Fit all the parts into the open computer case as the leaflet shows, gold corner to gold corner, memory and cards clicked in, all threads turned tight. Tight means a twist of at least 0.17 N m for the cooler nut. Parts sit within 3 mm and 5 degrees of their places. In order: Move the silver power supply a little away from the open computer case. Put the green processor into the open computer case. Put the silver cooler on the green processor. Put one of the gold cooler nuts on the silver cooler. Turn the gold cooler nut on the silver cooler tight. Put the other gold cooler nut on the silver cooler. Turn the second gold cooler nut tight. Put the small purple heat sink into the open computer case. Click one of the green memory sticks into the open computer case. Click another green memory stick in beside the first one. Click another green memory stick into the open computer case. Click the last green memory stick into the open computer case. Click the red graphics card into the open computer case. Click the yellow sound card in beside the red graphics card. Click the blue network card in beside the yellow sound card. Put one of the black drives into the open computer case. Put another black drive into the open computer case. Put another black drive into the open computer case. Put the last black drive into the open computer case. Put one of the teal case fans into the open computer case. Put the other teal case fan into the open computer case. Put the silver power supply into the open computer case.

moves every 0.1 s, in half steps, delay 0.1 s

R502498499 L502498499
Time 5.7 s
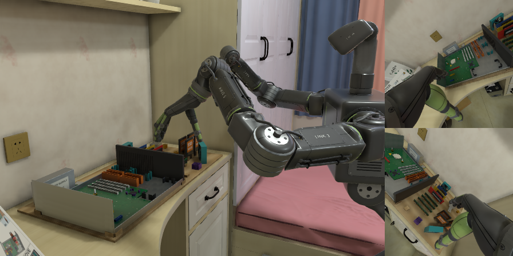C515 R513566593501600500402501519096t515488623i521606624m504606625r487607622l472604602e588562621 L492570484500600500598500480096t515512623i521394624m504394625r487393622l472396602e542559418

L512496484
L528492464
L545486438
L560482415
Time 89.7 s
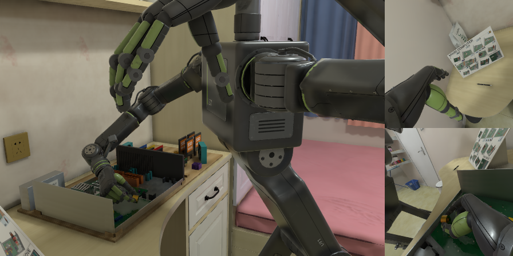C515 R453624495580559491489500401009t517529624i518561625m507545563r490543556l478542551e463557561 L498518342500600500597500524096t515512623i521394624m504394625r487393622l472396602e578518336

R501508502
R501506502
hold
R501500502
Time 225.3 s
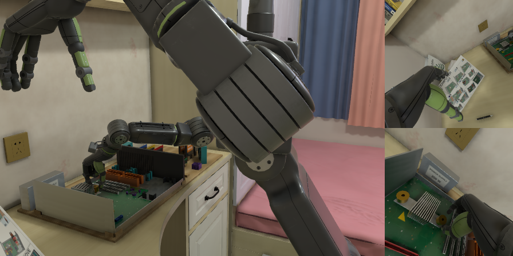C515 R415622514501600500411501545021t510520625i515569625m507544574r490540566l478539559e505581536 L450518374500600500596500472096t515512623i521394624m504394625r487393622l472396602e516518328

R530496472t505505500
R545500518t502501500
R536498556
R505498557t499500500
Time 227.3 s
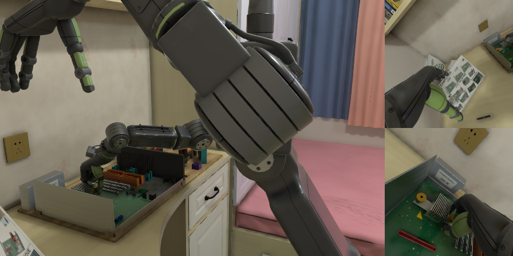C515 R418622507500600500411500545017t515524624i515569625m507544574r490540566l478539559e507583535 L450518374500600500596500472096t515512623i521394624m504394625r487393622l472396602e516518328

R526496558
R505500557
R476502533
R460496486
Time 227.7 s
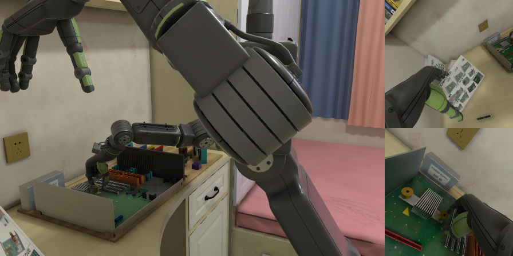C515 R419622517500600500411500545018t515524624i515570625m507544574r490540566l478539559e510583541 L450518374500600500596500472096t515512623i521394624m504394625r487393622l472396602e516518328

R468498448
R499496445t504503500e486500474
R529496469t505506499e513510499
R545500518t502502500e533514528
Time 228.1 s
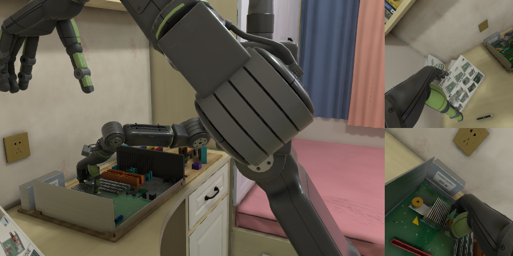C515 R416622508500600500411500545018t514524625i515569625m507544574r490540566l478539559e504581535 L450518373501600500596500472096t515512623i521394624m504394625r487393622l472396602e516518328

R539498555t500501500
R506498555t499499500
R474500532
R459498484
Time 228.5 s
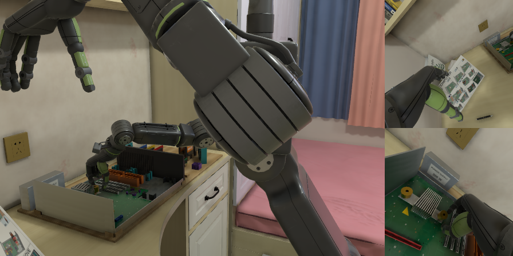C515 R418622517500600500411500545017t515524624i515570625m507544574r490540566l478539559e508582541 L451517374500600500596500472096t515512623i521394624m504394625r487393622l472396602e516518328

R467498448
R499496445t504503500
R530496472t505505500
R546500519t501502500
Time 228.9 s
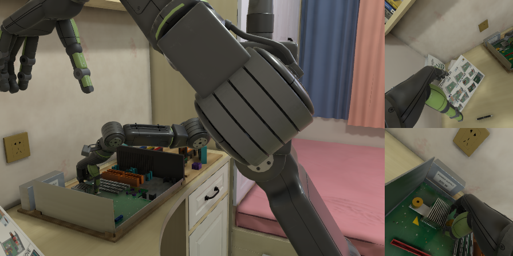C515 R416622508500600500411500545018t514523624i515569625m507544574r490540566l478539559e504581535 L450518373501600500596500472096t515512623i521394624m504394625r487393622l472396602e516518328

R538498557
R504498554t499500500e509492533
R475500530
R459496484
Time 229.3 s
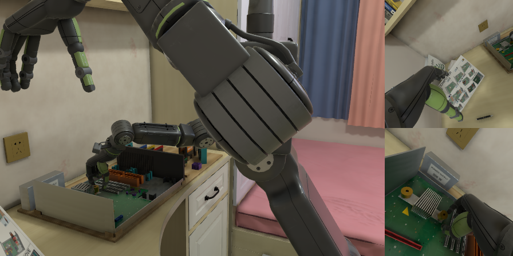C515 R419622517500600500411500545017t515525624i515570625m507544574r490540566l478539559e510583541 L451517374500600500596500472096t515512623i521394624m504394625r487393622l472396602e516518328

R467498448
R499496445t504502500
R530496472t505505500
R545500518t502501500
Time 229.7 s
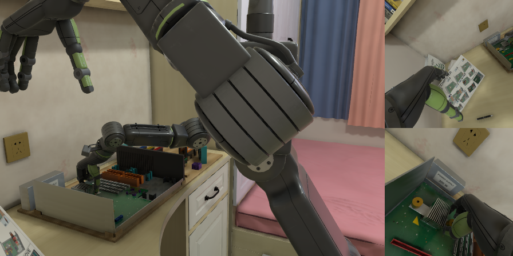C515 R416622508500600500411500545018t514523625i515569625m507544574r490540566l478539559e504581535 L450518373501600500596500472096t515512623i521394624m504394625r487393622l472396602e516518328

R536498556t500501500
R506498555
R475500530t499500500
R459496484e462480476
